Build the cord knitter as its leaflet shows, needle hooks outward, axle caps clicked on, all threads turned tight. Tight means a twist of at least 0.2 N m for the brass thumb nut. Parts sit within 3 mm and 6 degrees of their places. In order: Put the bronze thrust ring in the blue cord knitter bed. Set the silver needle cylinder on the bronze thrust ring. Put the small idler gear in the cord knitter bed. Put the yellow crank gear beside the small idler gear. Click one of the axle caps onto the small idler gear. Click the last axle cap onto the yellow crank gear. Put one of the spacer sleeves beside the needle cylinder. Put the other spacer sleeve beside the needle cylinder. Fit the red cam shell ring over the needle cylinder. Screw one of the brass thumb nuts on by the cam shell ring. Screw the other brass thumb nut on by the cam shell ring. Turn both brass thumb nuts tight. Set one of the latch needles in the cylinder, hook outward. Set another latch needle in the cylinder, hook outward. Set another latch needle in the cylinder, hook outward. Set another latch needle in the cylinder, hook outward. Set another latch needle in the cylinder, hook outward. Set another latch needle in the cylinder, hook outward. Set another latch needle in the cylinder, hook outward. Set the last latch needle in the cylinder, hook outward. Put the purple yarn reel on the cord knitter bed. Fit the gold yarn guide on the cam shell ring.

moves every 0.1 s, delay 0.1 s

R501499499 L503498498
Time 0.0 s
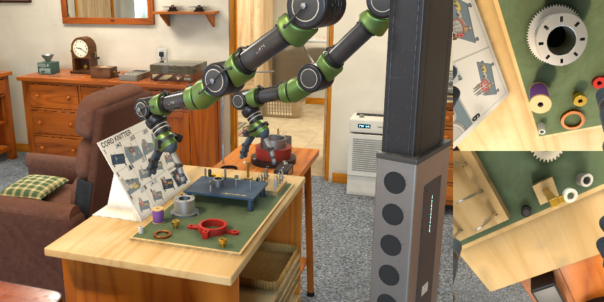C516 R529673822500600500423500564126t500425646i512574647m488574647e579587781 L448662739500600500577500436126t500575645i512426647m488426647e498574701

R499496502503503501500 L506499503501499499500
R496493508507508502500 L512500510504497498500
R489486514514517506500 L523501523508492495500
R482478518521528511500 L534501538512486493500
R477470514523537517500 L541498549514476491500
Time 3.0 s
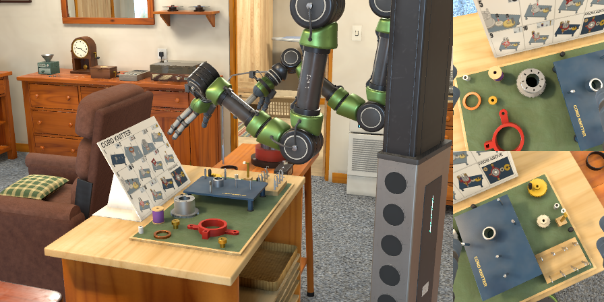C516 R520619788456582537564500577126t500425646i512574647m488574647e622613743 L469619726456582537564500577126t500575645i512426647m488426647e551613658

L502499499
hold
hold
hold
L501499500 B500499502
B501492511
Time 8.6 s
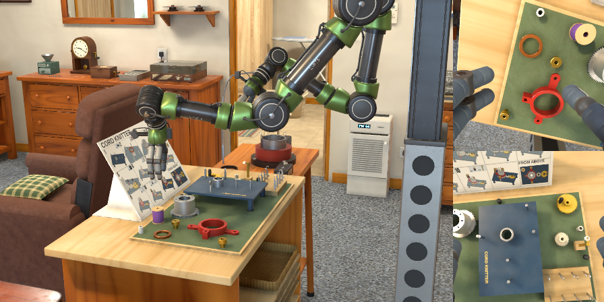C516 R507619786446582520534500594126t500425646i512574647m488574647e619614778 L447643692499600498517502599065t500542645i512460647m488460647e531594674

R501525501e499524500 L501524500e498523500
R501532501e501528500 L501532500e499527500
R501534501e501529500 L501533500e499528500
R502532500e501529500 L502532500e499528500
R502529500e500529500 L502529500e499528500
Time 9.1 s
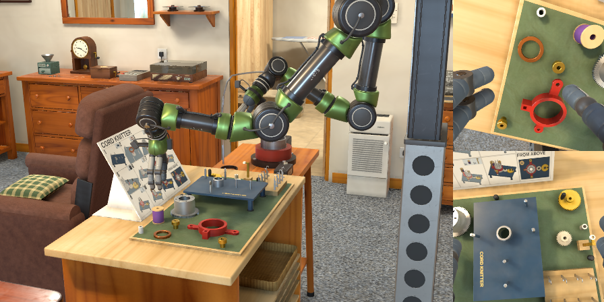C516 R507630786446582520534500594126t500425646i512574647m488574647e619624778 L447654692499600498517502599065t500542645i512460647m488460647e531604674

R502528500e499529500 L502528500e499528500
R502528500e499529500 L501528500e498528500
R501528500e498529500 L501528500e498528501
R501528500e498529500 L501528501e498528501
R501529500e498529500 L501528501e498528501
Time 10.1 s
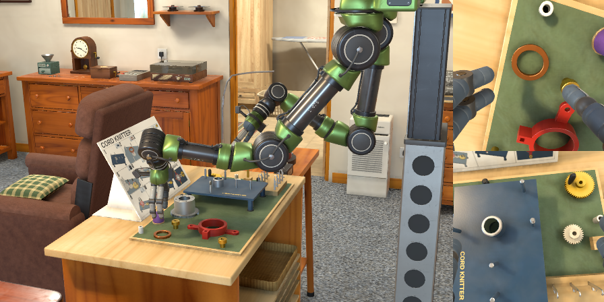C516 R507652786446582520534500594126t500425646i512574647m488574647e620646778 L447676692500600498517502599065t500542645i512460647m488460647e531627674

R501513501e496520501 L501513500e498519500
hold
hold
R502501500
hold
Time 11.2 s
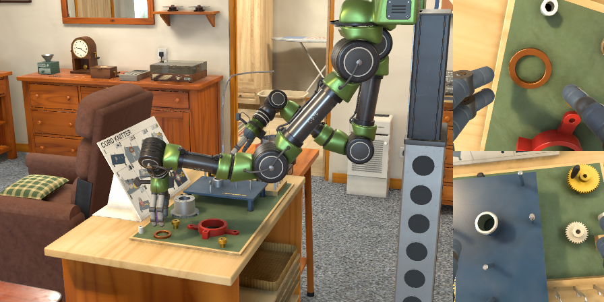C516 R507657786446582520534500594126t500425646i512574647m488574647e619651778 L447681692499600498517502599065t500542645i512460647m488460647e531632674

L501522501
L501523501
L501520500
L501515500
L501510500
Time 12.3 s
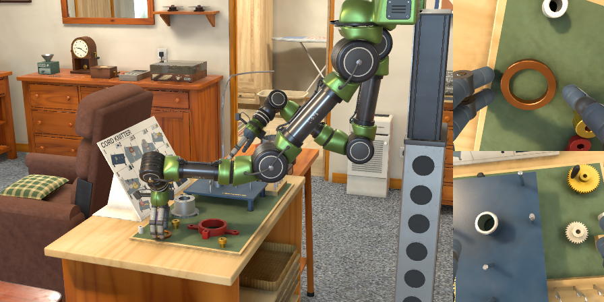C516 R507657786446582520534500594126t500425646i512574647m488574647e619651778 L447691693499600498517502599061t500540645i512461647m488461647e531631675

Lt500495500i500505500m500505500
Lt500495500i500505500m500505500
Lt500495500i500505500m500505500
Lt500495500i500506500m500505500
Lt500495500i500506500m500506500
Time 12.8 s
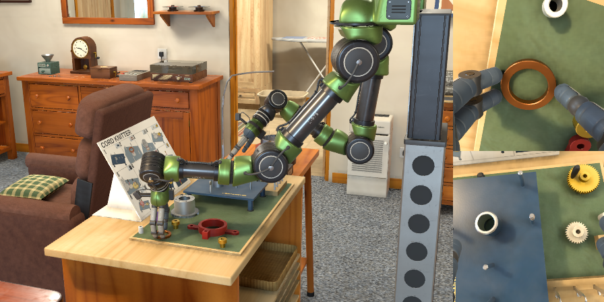C516 R507657786446582520534500594126t500425646i512574647m488574647e619651778 L447691693499600498517502599048t500533646i512468647m488468647e531631674

Lt500499500i500506500m500506500
L502500500t500501500i500506500m500501500
Li500506500
Li500506500
Lt500498499i500502499m500502499
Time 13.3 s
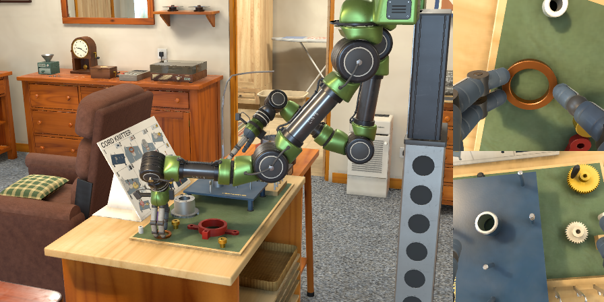C516 R507657786446582520534500594126t500425646i512574647m488574647e619651778 L447691693499600498517502599043t500533646i512475647m488471647e531632674

Lt500492498i500505498m500507498
Lt500491498i500506498
L501500500t500492499m500506499
Lt500493499i500507498
Lm500506499
Lt500492498i500508497m500507498
Lt500491498i500509498m500508498
hold
Lt500489497i500510497m500509498
L501492500t500488497i500511497m500510498
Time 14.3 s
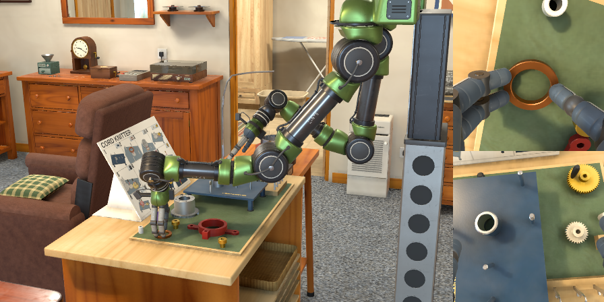C516 R507657786446582520534500594126t500425646i512574647m488574647e619651778 L447691693499600498517502599036t500528644i512476647m488475646e531631674

L501481501t500487497i500512497
L503462504t500489498i500510497m500509498
L506444510t500491498i500509497m500507498
L514440524t500490497i500510497m500508497
L523445542t500488497i500511497m500510497
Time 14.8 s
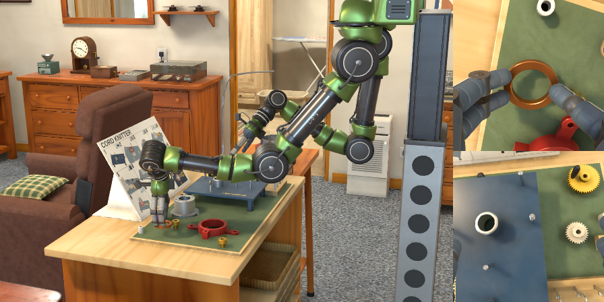C516 R507657786446582520534500594126t500425646i512574647m488574647e619651778 L448680694499600498517502599036t500529645i512476647m488475646e531632675

L531460558t500486496i500512496m500511497
L537473568
L540483573
L541488575
L541490575
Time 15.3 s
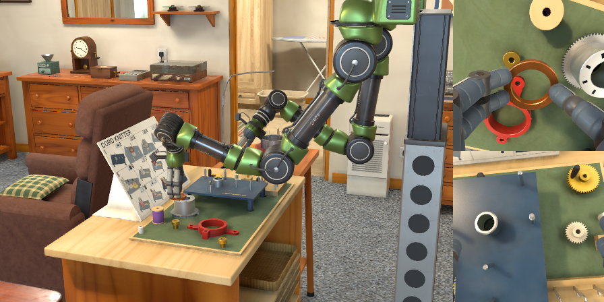C516 R507657786446582520534500594126t500425646i512574647m488574647e619651778 L461667720499600497517503599036t500529645i512476647m488475646e539636685

L541490575
L541490575
L541490576
L541491576
L541491576
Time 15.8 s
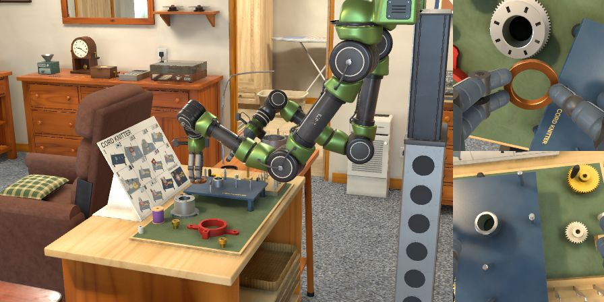C516 R507657786446582520534500594126t500425646i512574647m488574647e619651778 L475664746499600497517503599036t500529645i512476647m488475646e545638693

L539496572
L537503567
L529515551
L519524533
L510524516
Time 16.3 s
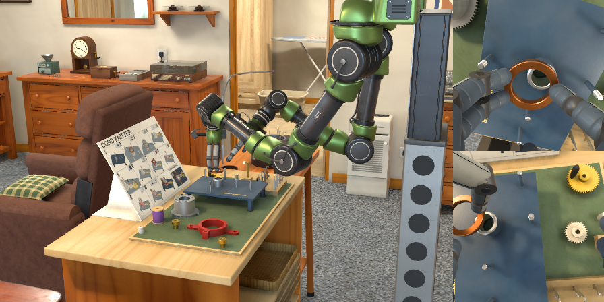C516 R507657786446582520534500594126t500425646i512574647m488574647e619651778 L489665771499600497517503599036t500529645i512476647m488475646e549637704

hold
L502507502
hold
hold
hold
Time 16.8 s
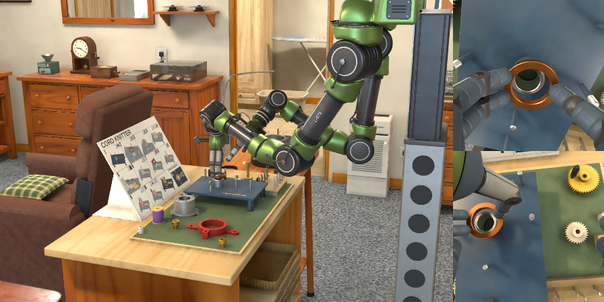C516 R507657786446582520534500594126t500425646i512574647m488574647e619651778 L490670774499600498517503599036t500529645i512476647m488475646e551638705

hold
hold
L501499498
hold
L500499498
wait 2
L501499499
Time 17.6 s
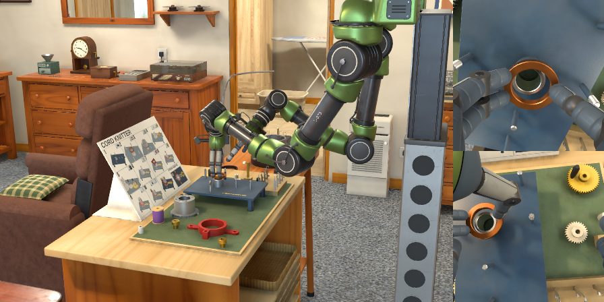C516 R507657786446582520534500594126t500425646i512574647m488574647e619651778 L490670774499600498517502599036t500529645i512476647m488475646e551638705

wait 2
R503499508499502497500 L501501498
R505500518498505494500 L500503497
R508500534495509489500 L500506497
R510501547493512484500 L500507497
R513501561490515480500 L500510498
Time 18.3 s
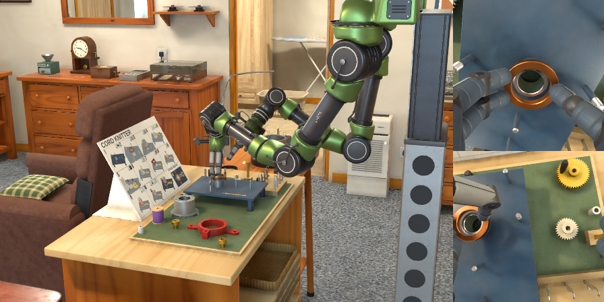C516 R509657794455587520541501591126t500425646i512574647m488574647e614651780 L490672773500600498517502599036t500529645i512476647m488475646e552638704

R515502570488518477500 L501513499
R517502576486519476500 L501516500
R518502578485520476500 L501517500
R517501574485519479500 L501513500
R515502566486517481500 L501510499
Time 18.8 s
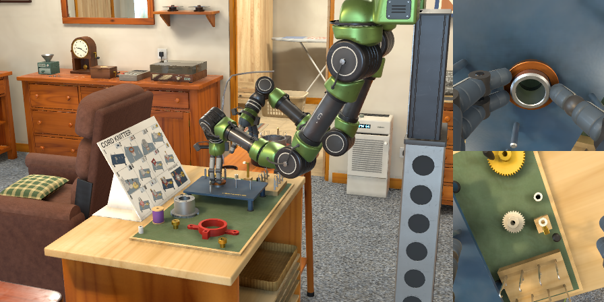C516 R516659822487599509562501579126t500425646i512574647m488574647e599646793 L490677773499600498517502599036t500529645i512476647m488475646e553639703

R512507548490512487500 Lt500492498i500506498m500505498
R508512530494508491500 Lt500502500i500495500m500495500
R504511514 Lt500510501i500487500m500488500
R502507505 L501500498t500512501i500486500m500487500
Lt500512501i500490500m500491500
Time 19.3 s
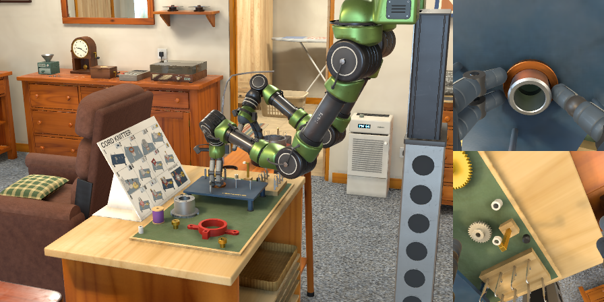C516 R519662835500600500571500571126t500425646i512574647m488574647e595643801 L490679773499600498517502599053t500536645i512466647m488466646e553639703

Lt500505500i500496500
Lt500501500
Lt500499500
hold
Lt500499500
R500498498
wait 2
R500499498
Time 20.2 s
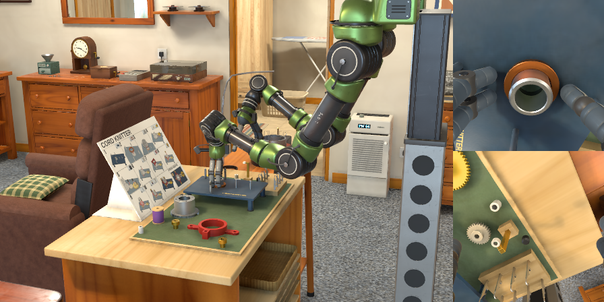C516 R519662835500600500571500571126t500425646i512574647m488574647e595643801 L490679773499600498517502599060t500540646i512462647m488462646e553639703

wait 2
L501489499
L500478498t500504500i500495500m500495500
L495461492t500512500i500487500m500487500
L487452483t500514500i500486500m500486500
L474460467500499500500m500490500
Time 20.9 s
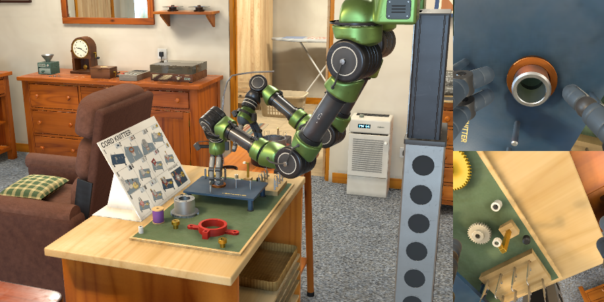C516 R519662835500600500571500571126t500425646i512574647m488574647e595643801 L490674773499600498517502599070t500544646i512457647m488457646e552639703

L462476452
L453496441500498499500i500498500
L449508437501498499500
L450515437
L455517442
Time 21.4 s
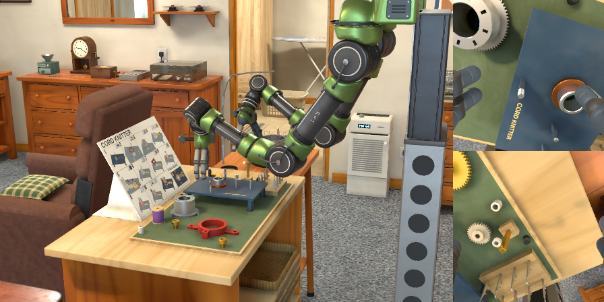C516 R519662835500600500571500571126t500425646i512574647m488574647e595643801 L476665756500600498515502599089t500554646i512448647m488448646e544636699

L466518455
L478518470500499501500
L489514484
hold
L499504497
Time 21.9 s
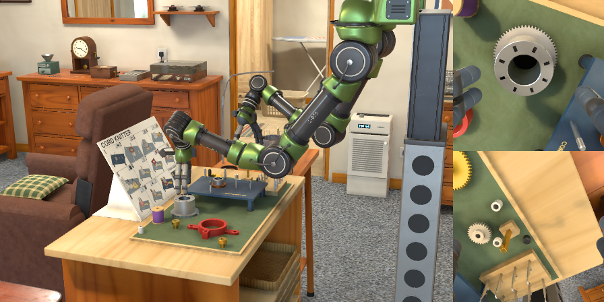C516 R519662835500600500571500571126t500425646i512574647m488574647e595643801 L462672740500600499514501599089t500554646i512447647m488448646e539635693

L500501499500500500500
L501500499
hold
L501500499
L501506499
L500513500
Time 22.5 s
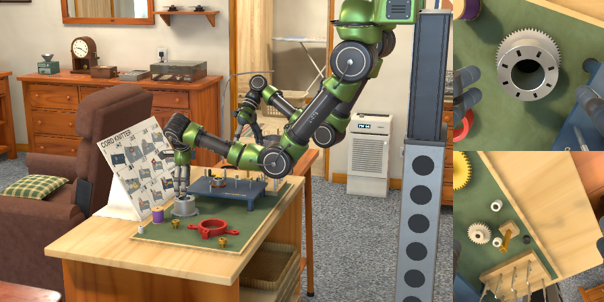C516 R519662835500600500571500571126t500425646i512574647m488574647e595643801 L462673740500600499514501599089t500554646i512447647m488448646e539635692

L500520500
L500523500
L501522499
L501519499
L501513499
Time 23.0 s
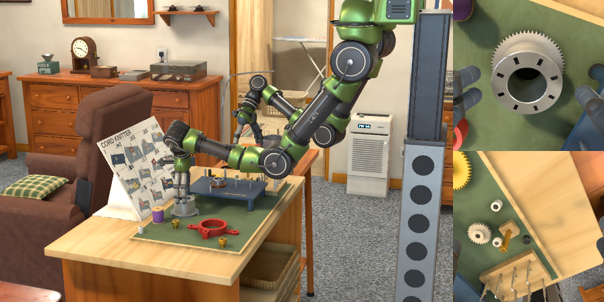C516 R519662835500600500571500571126t500425646i512574647m488574647e595643801 L462680740500600499514501599089t500554646i512447647m488448646e539635692

L501508499
L501504500
hold
hold
Lt500496500i500504500m500505500
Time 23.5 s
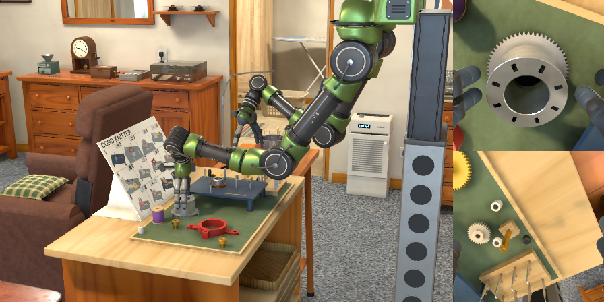C516 R519662835500600500571500571126t500425646i512574647m488574647e595643801 L462684740500600499514501599089t500554646i512447647m488448646e540636692

Lt500488500i500512500m500512500
L501499499t500488500m500512500
Lt500488500i500512500m500512500
Lt500500499i500500499m500501500
Lt500493499i500505499m500506499
